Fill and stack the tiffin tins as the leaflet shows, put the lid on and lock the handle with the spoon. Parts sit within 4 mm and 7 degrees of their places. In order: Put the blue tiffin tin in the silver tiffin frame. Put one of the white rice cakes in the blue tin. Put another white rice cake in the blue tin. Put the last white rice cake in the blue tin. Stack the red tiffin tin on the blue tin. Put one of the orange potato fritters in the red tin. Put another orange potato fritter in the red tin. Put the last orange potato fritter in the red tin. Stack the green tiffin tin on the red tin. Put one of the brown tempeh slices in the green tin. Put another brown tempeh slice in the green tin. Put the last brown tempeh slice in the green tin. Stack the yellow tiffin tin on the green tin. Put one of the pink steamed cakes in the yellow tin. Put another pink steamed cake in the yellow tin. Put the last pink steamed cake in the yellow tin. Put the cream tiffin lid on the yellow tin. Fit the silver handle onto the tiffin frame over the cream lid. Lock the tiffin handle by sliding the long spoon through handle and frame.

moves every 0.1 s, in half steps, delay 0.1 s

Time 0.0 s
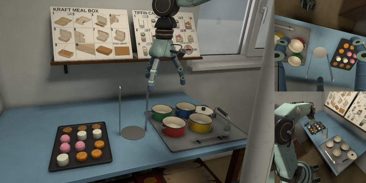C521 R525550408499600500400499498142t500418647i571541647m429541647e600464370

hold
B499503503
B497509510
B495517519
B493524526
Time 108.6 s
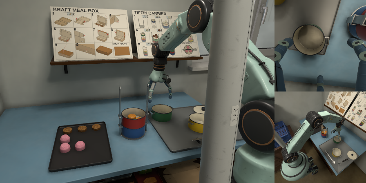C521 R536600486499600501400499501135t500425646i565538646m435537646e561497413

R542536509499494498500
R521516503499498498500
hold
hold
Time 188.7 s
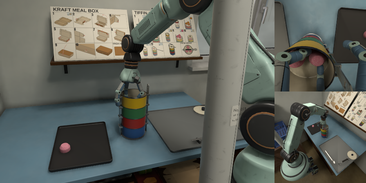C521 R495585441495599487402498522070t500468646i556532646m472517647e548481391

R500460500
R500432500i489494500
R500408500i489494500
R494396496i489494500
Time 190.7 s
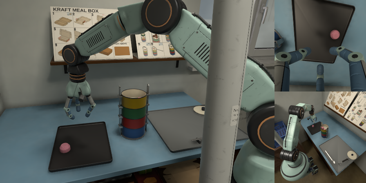C521 R441596418494599510401493509050t500467647i529517647m472516647e516501379

R437576474508498503500
R453560480507498501500
R468540489505498502500
R483520492
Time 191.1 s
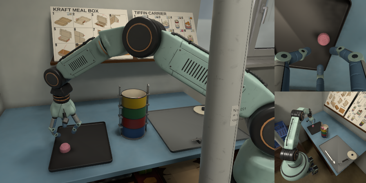C521 R429610413493599515401492507050t500467647i529517647m472516647e507513377

hold
hold
hold
hold
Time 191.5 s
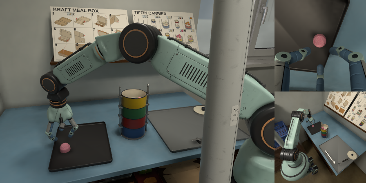C521 R427612412492598515401491507050t500467647i529517647m472516647e506513377

R503512501t500495500i504502500m495502500
R503524501
R500534500i504502500m496502500
R500538500502500499500t500498500
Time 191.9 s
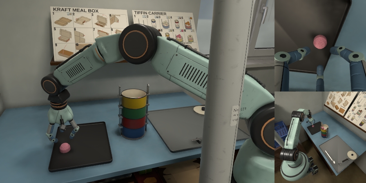C521 R428615412492598515401491507057t500463647i531518647m468518647e506515377

R502538499
R502536499
R500528500
R500522500
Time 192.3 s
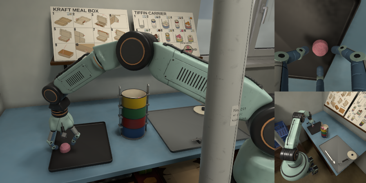C521 R428623412493598516401491507060t500462647i533519647m467519647e504520378

R500512500
hold
hold
hold
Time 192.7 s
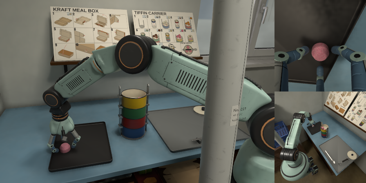C521 R428625412492598516401491507060t500462647i533519647m467519647e504521378

Rt500507500i496498501m493504501
hold
Rt500507500m493504501
Rt500505500i495497500m493504501
Rt500503500i495497499m493505500
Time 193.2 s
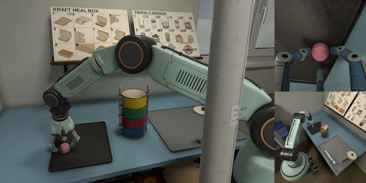C521 R428625412492598516401491507057t500470647i529517648m460523648e504521378

Ri495497499m493505500
Ri495497499m493504500
Rt500502500i495496499m492504500
Rt500503499m492504499
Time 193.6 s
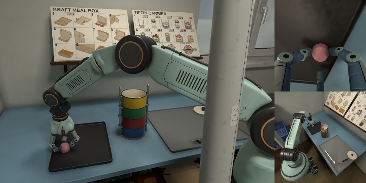C521 R428625412492598516401491507061t500470647i525515647m451528648e504521378

Rt500504499m494504499
Rt500505498i497497499m495503498
Rt500506498
R500498500
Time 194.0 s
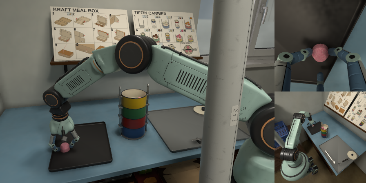C521 R428625412492598516401491507065t500472646i524515647m445532647e504521378

R500488500
R502472499
R506450499
R512430503
